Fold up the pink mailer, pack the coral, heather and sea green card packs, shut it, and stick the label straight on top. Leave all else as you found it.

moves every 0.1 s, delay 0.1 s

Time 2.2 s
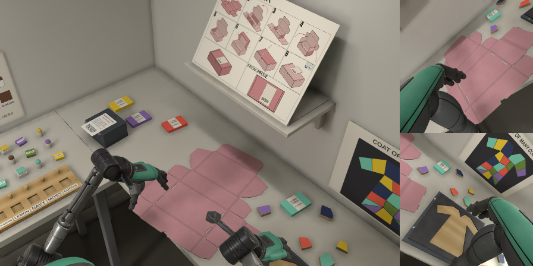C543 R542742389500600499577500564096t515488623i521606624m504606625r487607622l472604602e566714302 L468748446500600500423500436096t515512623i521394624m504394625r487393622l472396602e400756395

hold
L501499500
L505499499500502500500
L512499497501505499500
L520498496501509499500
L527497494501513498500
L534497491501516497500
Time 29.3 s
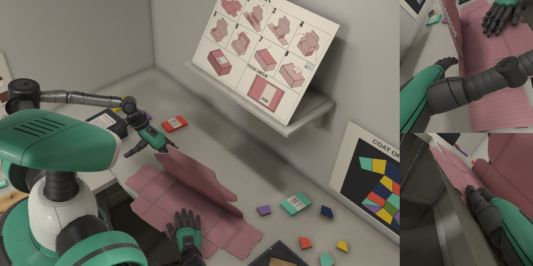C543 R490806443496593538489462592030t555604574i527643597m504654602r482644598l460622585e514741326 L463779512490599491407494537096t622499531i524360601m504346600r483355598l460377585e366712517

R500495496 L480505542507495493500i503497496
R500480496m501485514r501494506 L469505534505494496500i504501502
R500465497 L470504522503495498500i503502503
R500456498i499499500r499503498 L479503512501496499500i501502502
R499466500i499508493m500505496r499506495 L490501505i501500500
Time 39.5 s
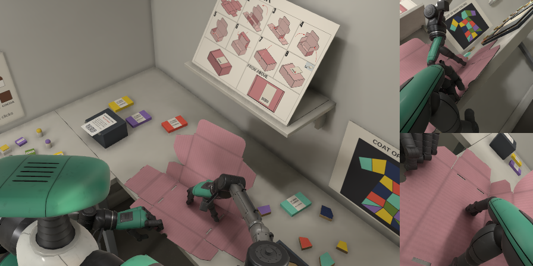C543 R507790465503600499426503567096t515488623i524605625m507605626r490540566l478539560e541720373 L469795445557582507419557490022t516479607i517427607m506457574r490460566l479461560e342744454

hold
Rm496507501
Rm496508500
L500501503
L500501504
L500501504
hold
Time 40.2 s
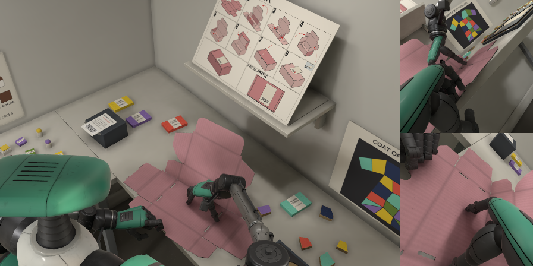C543 R507790466503600499426503567096t515488623i524605625m505613624r490540566l478539560e541720374 L469795446557582507419557490022t516479607i517427607m506457574r490460566l479461560e342744454

Rm499498502
Rm499497502
Rm500495502
Rm500494502 Le503496506
Rm500493502 L501500501e505492510
Rm501492503 Le506490512
Rm501491503 Le506490511
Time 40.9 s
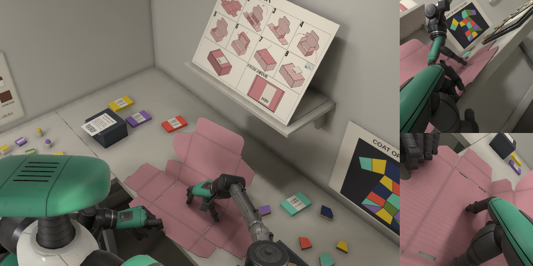C543 R507790466503600499426503567096t515488623i524605625m505612624r490540566l478539560e541720374 L469795446557582507419557490022t516479607i517427607m506457574r490460566l479461560e343742456

Rm501490503 L501501501500500500500e506490511
Rm501489503 L501500501e507489511
Rm501488503 Le507489511
Rm501488503 L502500504500503500500e506490510
Rm501487503 L506500510500509500500e505493507
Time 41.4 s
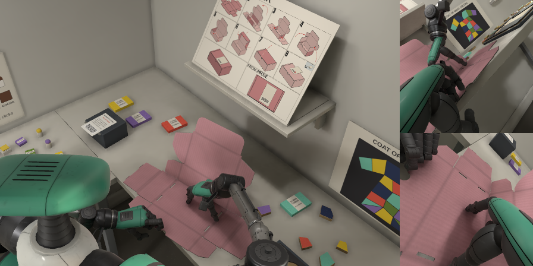C543 R507790466503600499426503567096t515488623i524605625m505611624r490540566l478539560e541720374 L469795446557582507419557490022t516479607i517427607m506457574r490460566l479461560e346737461

Rm501486504 L508499515500514500500e503498503
L509498514500515501500e501506498
Rm501485504 L507499511499514502500e498518490
Rm501484503 L505495508500513505500e503508498
L503492505501512510500e509491510
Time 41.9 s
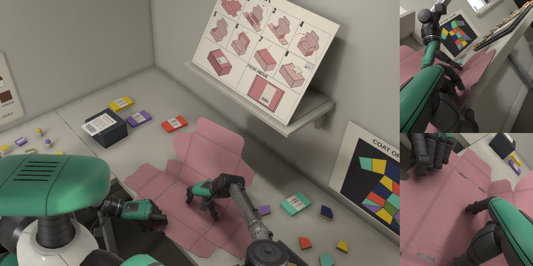C543 R506790466503600499426503567096t515488623i524605625m506610625r490540566l478539560e541720374 L472794451556583494418556509022t516479607i517427607m506457574r490460566l479461560e347739461

Rm502483503 L504487501502510513500
Rm502483503 L504486500502506515500
Rm502482503 L505486502502501516500
L507484506502495516500
Rm502481503 L508483509502489514500
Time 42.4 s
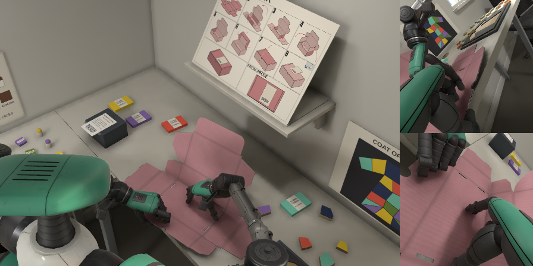C543 R506790466503600499426503567096t515488623i524605625m506609625r490540566l478539560e541720374 L472790452534594492408535519023t518480607i517427607m506457574r490460566l479461560e354732468

L508484511501484510500t498498499
Rm501480503 L508486511501481505500
L507487512500480501500t497497498
Rm501479503 L507489512500480498500
L507491512501480496500
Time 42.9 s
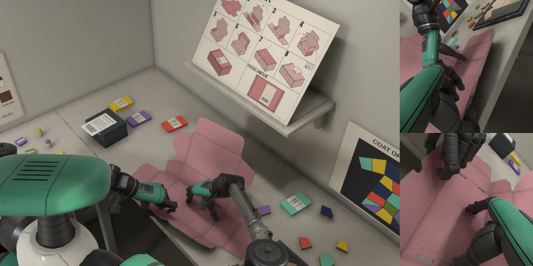C543 R506790466503600499426503567096t515488623i524605625m506609625r490540566l478539560e541720374 L475784457523597501403523495023t518480607i517427607m506457574r490460566l479461560e356734468

Rm502478503 L507492512502481495500
L508493512502481495500t498497498
L509496512502481494500
Rm502478503 L510498512503482493500
Rm502480502 L510500516504483493500t498498499
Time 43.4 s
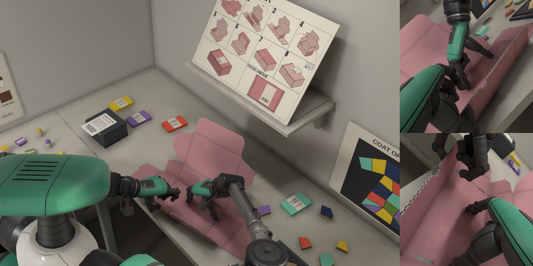C543 R506790467503600499426503567096t515488623i524605625m506606625r490540566l478539560e541720374 L479780463530595512413532463022t517479606i517427607m506457574r490460566l479461560e359742465

L509503522504485495500
L509508526503488497500
Rm501484502 L510513527502493498500t498499500
L509514522501497499500
Rm501487503 L506512515t498500501e505501502
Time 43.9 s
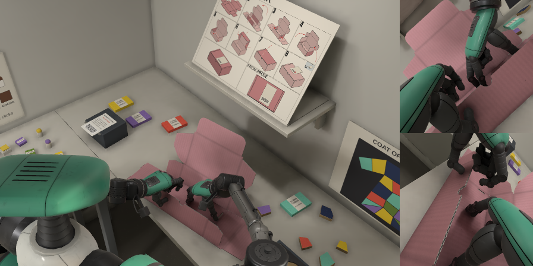C543 R506790466503600499426503567096t515488623i524605625m507602625r490540566l478539560e541720374 L483781473534591524427542446020t516477605i517427607m506457574r490460566l479461560e364750462

Rm500488503 L504508507e503499502
Rm500489503 L502505504500500501500t499501502
Rm500490502
Rm501491502 Lt499501502
Rm501492502 Lt499501502
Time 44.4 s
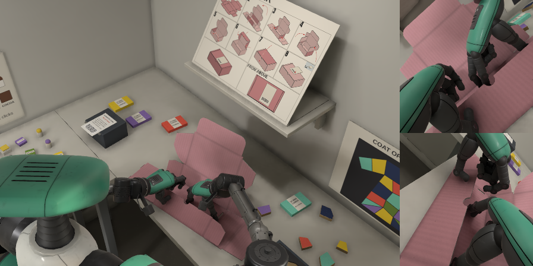C543 R506789466503600499426503567096t515488623i524605625m507602626r490540566l478539560e541720374 L485783477534590525428543445021t516478605i517427607m506457574r490460566l479461560e365750463

Rm501493502 Lt499502502
Rm501494502
hold
Rm500495502 L501506502
R502511497m500496502 L501504501500500501500t499501502
R502499497 L499493498497498504500
R502484496m500497502 L495480494494496508500t499502502
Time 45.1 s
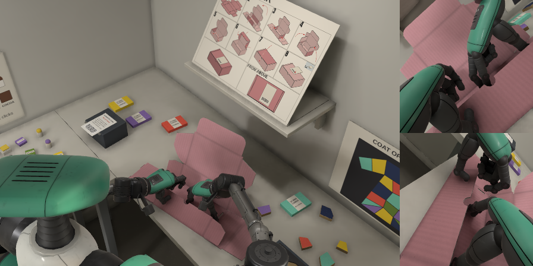C543 R507789466503600499426503567096t515488623i524605625m506603626r490540566l478539560e541720374 L485782477534591525428542445021t516478606i517427607m506457574r490460566l479461560e365750463

R502468494m501497501 L487472491492501511500
R502457492m500504499e506477492 L478473490492508512500
R502457487m500506498e507477487 L471478497493514511500t501499499
R503463485 L468486507494517509500
R503475488 L468496521495518508500
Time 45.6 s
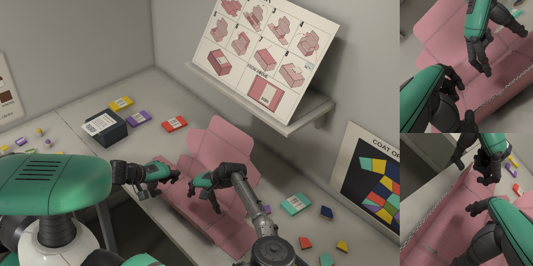C543 R508775462506600495426508567096t515488623i524605625m507604627r490540566l478539560e544712370 L476772474519597514419524446023t516480608i517427607m506457574r490460566l479461560e363742468

R502488493m500501499 L469505532497518507500
R499496497500504500500 L471511540498519506500
R496498498500509500500 L471513545498519505500
R494499497500514500500 L471514546498518505500
R493499496500517500500 L471515546499518505500
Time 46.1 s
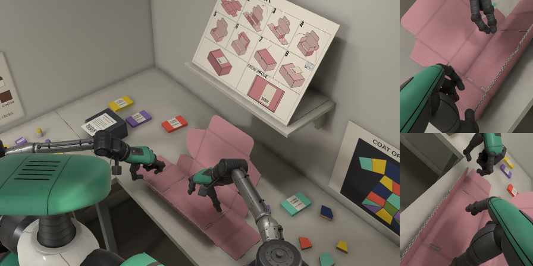C543 R508768459506600495430508571096t515488623i524605625m507606625r490540566l478539560e546708366 L461774490510599504404511474022t516479607i517427607m506457574r490460566l479461560e349729467

R492499495501519500500 L471515545499518505500
R493498495501520500500e502489492 L471515544499518505500
R493499495500521501500e501490495 L473514540499516505500
R492498495500521501500e501491495 L477513534500514504500
R492499495500521501500e500494498 L486508521500509502500
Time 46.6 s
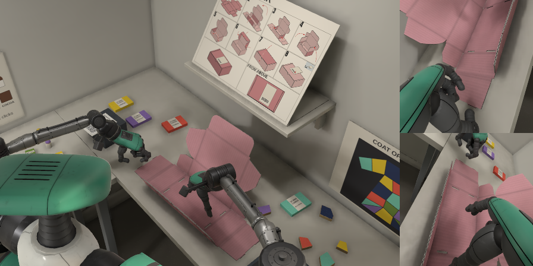C543 R504767456504600494457507590096t515488623i524605625m507606625r490540566l478539560e547704362 L446781512502600500400502503022t516479607i517427607m506457574r490460566l479461560e353729469

R492498495501521500500e500492498 L494503508
R492499494500521500500
R491498494500520500500
R492499495500520500500
R492498496500521500500 L500500500
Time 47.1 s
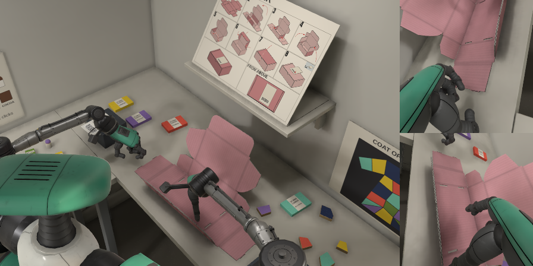C543 R500766454501600493491507599096t515488623i524605625m507606625r490540566l478539560e546701361 L443783518501600500401501511022t516479607i517427607m506457574r490460566l479461560e356730470

R492499495500521501500
R491498494501521500500
R491499494501520500500
R491498495500520500500
R492499495500520501500e494496515
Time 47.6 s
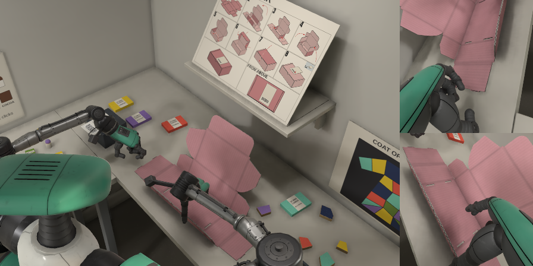C543 R496765451499600495527505596096t515488623i524605625m507606625r490540566l478539560e545701366 L443783518500600500401500511022t516479607i517427607m506457574r490460566l479461560e356730470

R492499495500521500500e493495517
R492499495500521500500e492496518
R492498495500519500500
R495499497500512500500
hold
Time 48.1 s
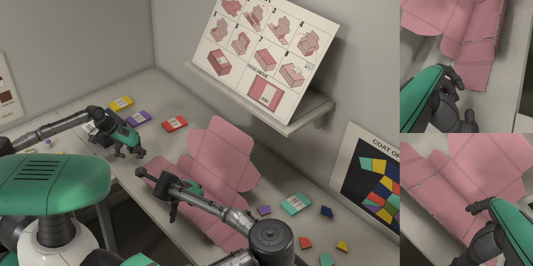C543 R492765449497600496559505581096t515488623i524605625m507606625r490540566l478539560e542699374 L443783518500600500401500511022t516479607i517427607m506457574r490460566l479461560e356730470

hold
hold
hold
hold
L499499498
hold
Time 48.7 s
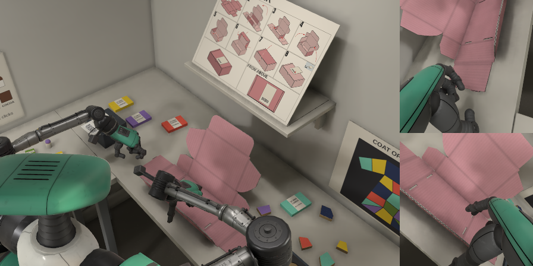C543 R492765449497600496562505578096t515488623i524605625m507606625r490540566l478539560e541699375 L443783518500600500401500511022t516479607i517427607m506457574r490460566l479461560e356730470

hold
hold
R516504496500492500500 L511493485500492501500
R533509493501484500500 L522487470500484501500
R545511491501480500500 L529482461500480501500
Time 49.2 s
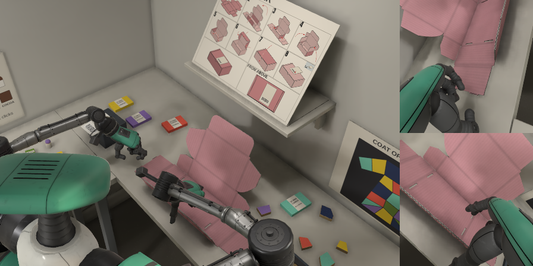C543 R495766448497600496556505582096t515488623i524605625m507606625r490540566l478539560e542700373 L445782514500600499400500504022t516479607i517427607m506457574r490460566l479461560e354730469

R545511490501480500500e515506448 L529482461500480501500
R544511491501480500500e510505452 L528483462499480501500e503495503
R543512493501480499500e507505455 L527485463499479501500
R543511493501479499500e503505463 L528484463499479501500
R543512492501479500500e501505469 L528484461499479501500
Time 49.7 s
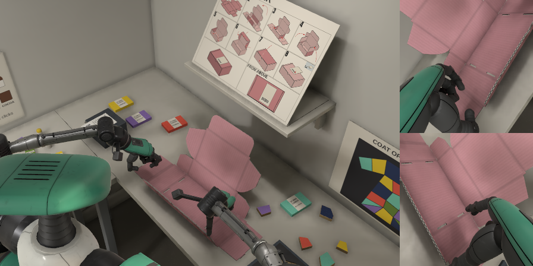C543 R517772444499600496524504597096t515488623i524605625m507606625r490540566l478539560e549703348 L459774495497600499405497469022t516479607i517427607m506457574r490460566l479461560e353727470

R544510492501479500500 L528483462499479501500
R544511491501480500500 L528484462499480501500
R543512491502480499500 L526486464499481501500
R543511492502479499500 L524486468499482501500
R543511492501479499500 L517489477499487501500
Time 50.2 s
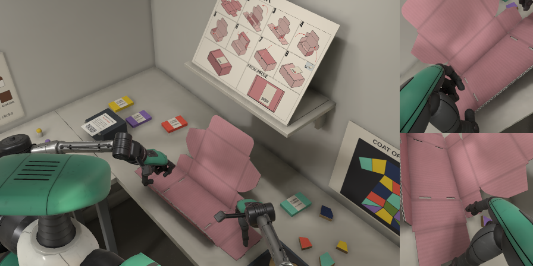C543 R539778439499600498489502599096t515488623i524605625m507606625r490540566l478539560e549706336 L472766476497600497421496439022t516479607i517427607m506457574r490460566l479461560e368731474

R542511492501479499500 L511493486499492500500
R539511493501480500500 L504498494
R534509494501482500500 L501499498500499500500
R521505496501488500500
R508502498
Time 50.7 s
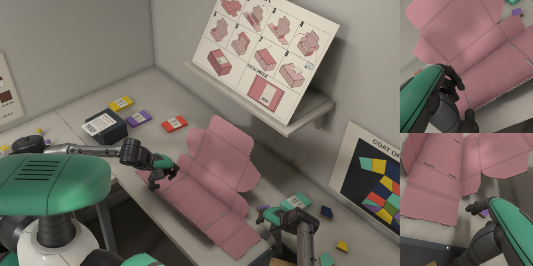C543 R559783436499600500456500590096t515488623i524605625m507606625r490540566l478539560e549712339 L476763470497600497428495431022t516479607i517427607m506457574r490460566l479461560e378733475

hold
hold
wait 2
Lt500500501i500499502m500500501
R500499500 Lt501505508i499492511m499499512r500501505l500501501
Lt501516516i501480517m498486535r499499525l501503513
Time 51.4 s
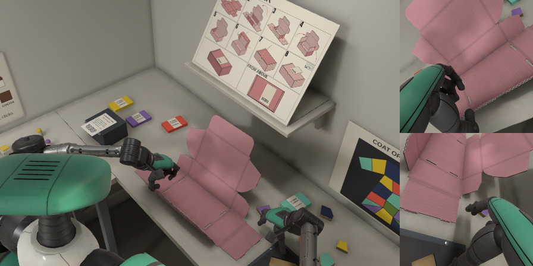C543 R560783436500600500455500589096t515488623i524605625m507606625r490540566l478539560e549712339 L476763470496600496428495431022t516479607i517427608m506457574r490460566l479461560e378733475

Lt500527515i503474513m498463546r496473550l499491538
Lt500525507i504481505m499443535r497442548l494458546
Lt498516500i504491500m500458515r499442527l491437528
Lt498507498i502495499m500476501r501466506l495450505
Lt498503499m500489499r501484498l499476494
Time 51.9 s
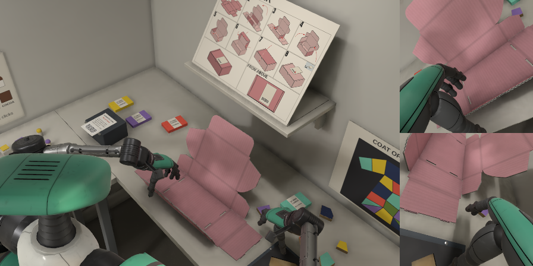C543 R560783436500600500455500589096t515488623i524605625m507606625r490540566l478539560e549712339 L476763470496600496428495431092t517509624i520398625m504405626r487411624l473424610e378733475

Lr500491498l501490495
L500500499t500495501i500504501m500503500r500497498l500499500
L499507498502504498500t500486501i500511501m500511500r500506499l500505503
L498517496504509495500t500483501i500515501m500513500r500512500
L498527497505509495500t500486500i500512500m500513500r500512500l500508503
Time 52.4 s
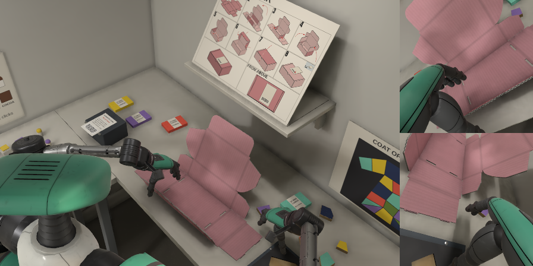C543 R560783436500600500455500589096t515488623i524605625m507606625r490540566l478539560e549712339 L476764470497600497427496432090t515505624i521400625m504401625r488398621l472401605e377733475

L499533499503506496500t500486500i500512500m500512500r500512500l500509503
L501533501t500487500i500512500m500512500r500512500l500508502e492508496
Re500496500 L502529501t500487500i500512500m500512500r500512500l500511501
L501518501501500500500t500490500i500512500m500512500r500512500l501513500
L500507501t500491500i500512500m500512500r500512500l500512500
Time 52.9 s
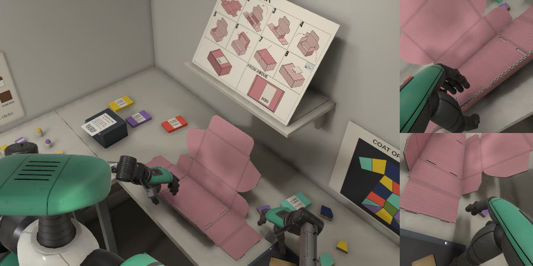C543 R560783436500600500455500590096t515488623i524605625m507606625r490540566l478539560e549711339 L476780470503600501421503439043t515481624i521423625m504423625r488420622l472418609e371738472

Lt500501500i500501500m499500500l500508500
L500499500t501487497i500507498m500503499r500508500l500507500
Lt500499500i500503500m500504500r500502500l500503500
Lt500499501m500504501r500503500l500503500
Lt500502501i500499500m500499500
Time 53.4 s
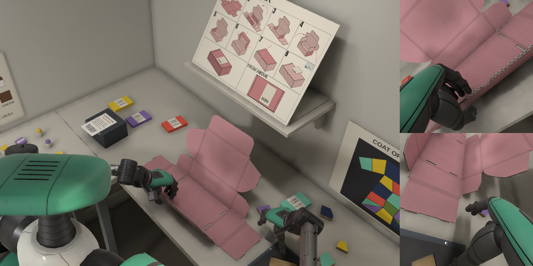C543 R560783436500600500455500589096t515488623i524605625m507606625r490540566l478539560e549711339 L476781470503600502421503439024t515472623i521433625m504432625r488432622l472430609e371738472

Lt502484496i500508498m500503499r500505500l500505500
L500500500t500499500i500501500m500502500r500501500l500502500
Lt499499501i500502501m500504501r500505500l500505500
Lt499503502i500501501m500504500r500505500l500505500
L500500500t500498501i500504500m500505500l501505500
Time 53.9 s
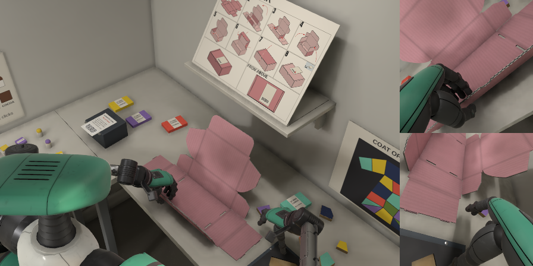C543 R560783436500600500455500589096t515488623i524605625m507606625r490540566l478539560e549711339 L476781470503600502421504439019t515469624i521436625m504434625r488435622l472434609e371738472

Lt500496500i500505500m500505500r500505500l501506500
Lt500495500i500505500m500505500r500505500l500505500
Lt500495500i500505500m500505500r500505500l500505500
Lt500496500i500505500m500505500r500505500l500505500
Lt500495500i500505500m500505500r500505500l500504500
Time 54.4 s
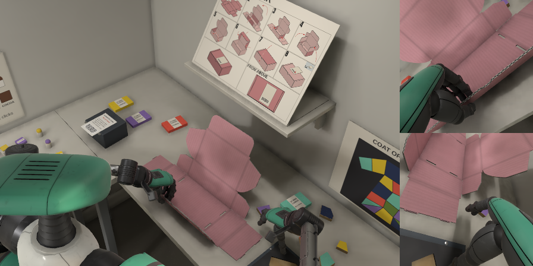C543 R560783436500600500455500589096t515488623i524605625m507606625r490540566l478539560e549711339 L476781470503600502421504439007t515464624i521443625m504442625r488444622l472443609e371738472

Lt500497500i500501500m500505500
Lt501491497i500506498m500502499r500504500l500503500
Lt503474488i499515493m501506496
Lt505461478i499523489m501510494r501506497
Lt506460475i498525487m501511494r501507496
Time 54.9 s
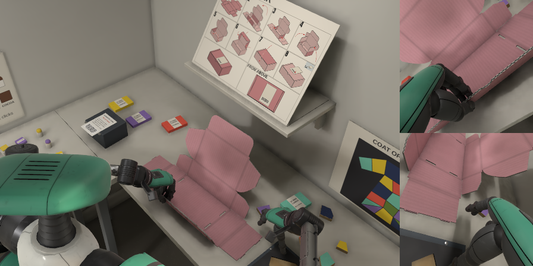C543 R560783436500600500455500589096t515488623i524605625m507606625r490540566l478539560e549711339 L477781470503600502421504439000t516460624i521445626m504446625r488449622l472448609e371738472

Li499525487m500511494
L500501500
hold
Lt505461476
L500502500
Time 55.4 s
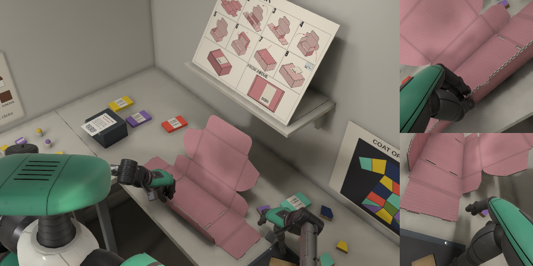C543 R559783436500600500455500589096t515488623i524605625m507606625r490540566l478539560e549711339 L477781470503600502420504440000t516458623i521446625m502448624r488450621l472449609e371738472

hold
L500503500
L500504500
L500507500
L500510501499500501500
L501513501497500503500
L502515502496500505500
L504517504495499507500t506460475i498524488r501504498
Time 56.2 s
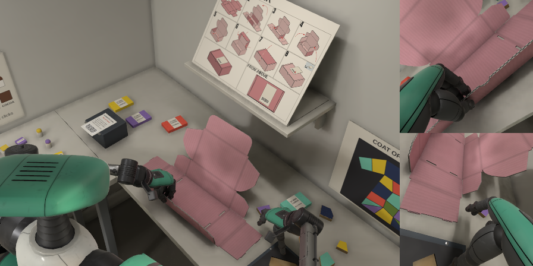C543 R559783435500600500455500589096t515488623i524605625m507606625r490540566l478539560e549711339 L477781470502600501420503440000t516459623i521446625m502448624r488451621l472449609e371738472

L504517505494499508500
L504518504494499508500
L503518502495500506500
hold
L499518499497500503500
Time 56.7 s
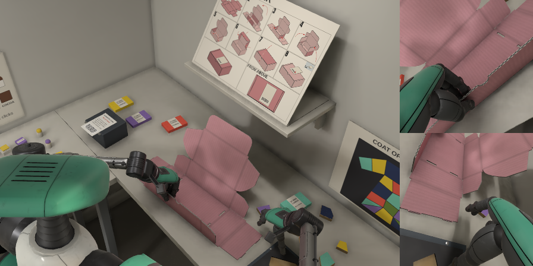C543 R559783435500600500455500589096t515488623i524605625m507606625r490540566l478539560e549711339 L479781472494600495420492440000t516459624i521447625m503449623r488451620l472449609e377738473

hold
hold
L494511494499494502500
L488505489499489502500
L486504486499486502500
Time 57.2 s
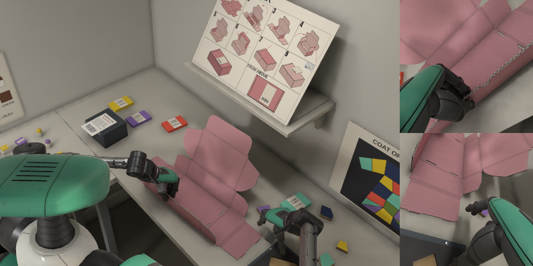C543 R559783435500600500455500590096t515488623i524605625m507606625r490540566l478539560e549711339 L477781470493600494425491435000t516459624i521447625m502448624r488450621l472449609e377738473

L486504486499485501500
L488504487499486501500
L489505490499487501500
L493508494
L497511498499498502500
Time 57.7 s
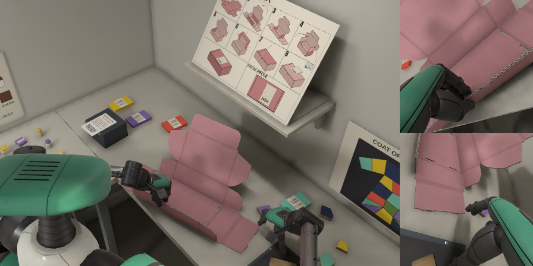C543 R560783436500600500455500589096t515488623i524605625m507606625r490540566l478539560e549711339 L472781466495600493439491421000t516459624i521447625m502448624r488450621l472449609e377740472

L499515500499502502500
L500518501498503502500
hold
L499518500498501502500
hold
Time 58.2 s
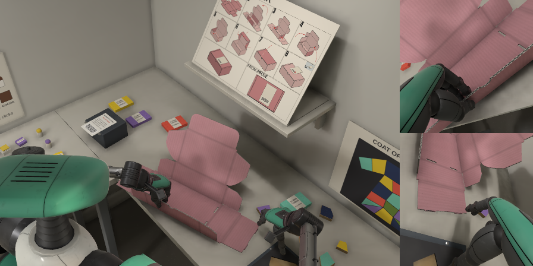C543 R559783435500600500455500589096t515488623i524605625m507606625r490540566l478539560e549711339 L473781466495600493437492423000t516460624i521448625m503449623r488451620l472449609e376740471

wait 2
Rt505502501i500504499m500501500
Rt534523501i501509496m499508499r500500505l501500501
Rt557554489i502524487m499519496r498510535l500500514
Rt552580469i502530480m498533487r494552553l493523541
Rt514587454i502526479m498533483r493595529l482565536
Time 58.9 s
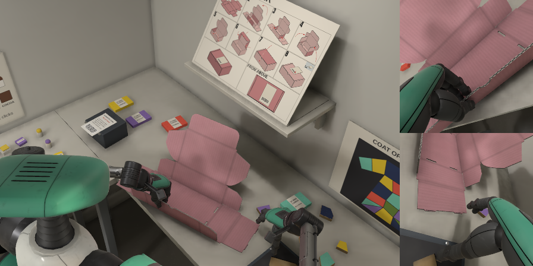C543 R559783435500600500455500589091t551511624i525616620m506616624r490539578l479538564e549711339 L473781466495600493436492423000t516460624i521448625m503449623r488451620l472449609e376740472

Rt485564463i501514486m499524484r495587499l479577511
Rm500512489l487558485
Rt485512493i501505494m500506494r500514489l497521487
Rt492505498i500504496r499509492l501508493
Rt530482494i501506493m500501499
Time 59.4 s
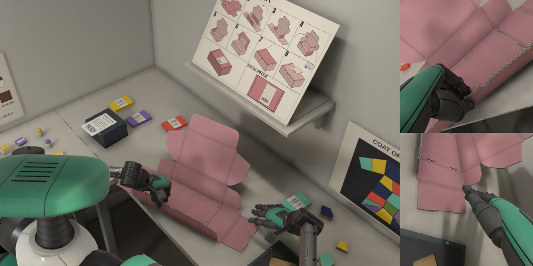C543 R559783435500600500455500589030t559602576i526640601m504652603r483638604l459619589e549711339 L473781466495600493436492423000t516460624i521448625m503449623r488451620l472449609e376740472

Rt535478494i500504495l501503496
Rt532478493i500501498r500500499
Rt523477491i500499501r500501499l500501499
Rt520476490r500502497
Rt518474490i500499501
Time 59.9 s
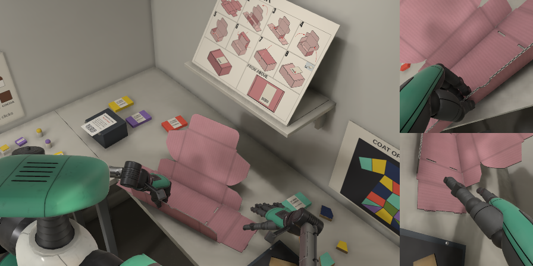C543 R559783435500600500455500589056t596578567i527644596m504653602r482644599l460623585e549711339 L473781466495600493436492423000t516460624i521448625m503449623r488451620l472449609e376740472

Rt514476490
Rt511476489r500503496
Rt509473487
Rt506472487
Rt504472487
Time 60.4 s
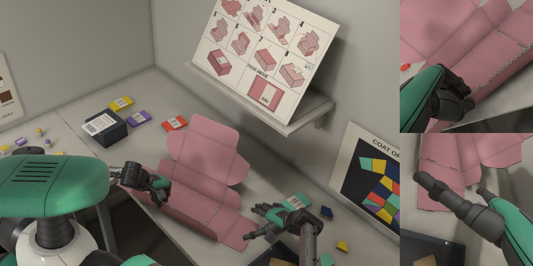C543 R559783435500600500455500589095t619538550i527643597m504653602r482645598l460623585e549711339 L473781466495600493436492423000t516460624i521448625m503449623r488451620l472449609e376740472

Rt501473486
Rt499480489
hold
hold
R502502503
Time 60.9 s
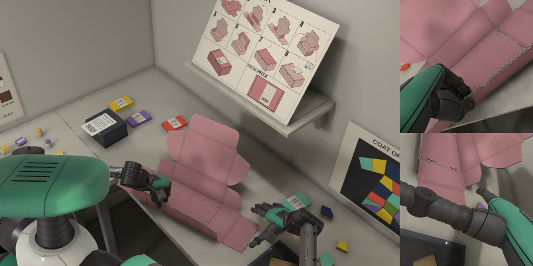C543 R559783435500600500455500589096t622502532i527643597m504653602r482645597l460623585e549711339 L473781466495600493436492423000t516460624i521448625m503449623r488451620l472449609e376740472

R502503504
hold
hold
hold
R505509522499493499500
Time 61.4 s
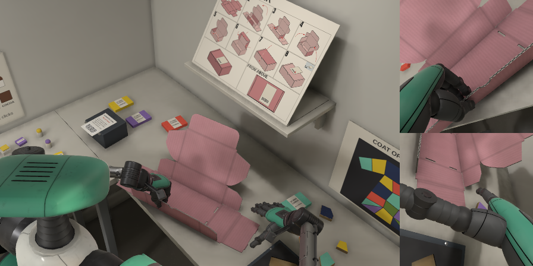C543 R559783436500600500455500589096t622501531i527643597m504653602r482645597l460623585e549712340 L473781466495600493436492423000t516460624i521448625m503449623r488451620l472449609e376740472

R507517543497487498500
R500520552497487499500
R492517545498491499500
R488513533
R488509523
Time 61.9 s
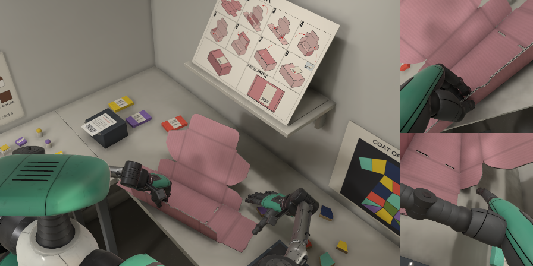C543 R559790454502600497441503581096t622501531i527643597m504653602r482645597l460623585e546717362 L473781466495600493436492423000t516460624i521448625m503450623r488452620l472449609e376740472

R493505513
hold
hold
hold
R488501487498505499500e509488479 L499516500
R475501473497510498500e514479461 L499514500
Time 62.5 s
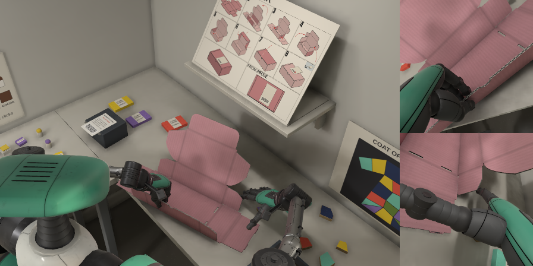C543 R556791458503600497441504581096t622501531i527643597m504653602r482646597l460623585e544719368 L473781466495600493436492423000t516460624i521448625m503449623r488452620l472449609e376740472

R466499465496512498500 L498513499
R465496467496511498500i501500500
R464493472495509498500i502500500
R464491478494508498500i503500500
R462491486495508499500i504500500e500482493
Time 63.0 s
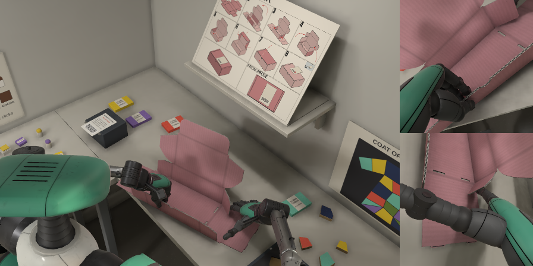C543 R541789443506599491457511590096t622501531i526643597m504653602r482646597l460623585e549708349 L473781466495600493436491423000t516460624i521448625m503449623r488451620l472449609e376740472

R460494493497510500500
R458500501501514501500i503501499
R457506507503517502500i501501498
R460509515504518502500i498501498
R465510522504518502500i497500500
